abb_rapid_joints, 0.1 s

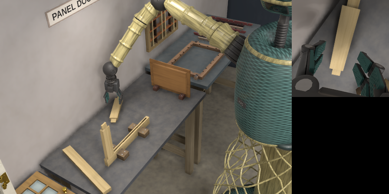R joints 132 60 2 93 112 41 -51, 626 -694 100, 2 -4 -100, -86 52 -3, 74. Torso joints 789. Base. Camera 965 975 1397, -25 -75 -61, -93 36 -7
MoveAbsJ [131.6,60.4,1.7,92.6,112.3,41.2,-51.3], vmax, fine, tool0;
g_MoveTo 73.6;
Set_torso [789.0];
Set_base [0.0,0.0,0.0];

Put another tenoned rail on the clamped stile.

MoveAbsJ [127.8,61.6,5.1,90.4,113.5,42.2,-56.9], vmax, fine, tool0;
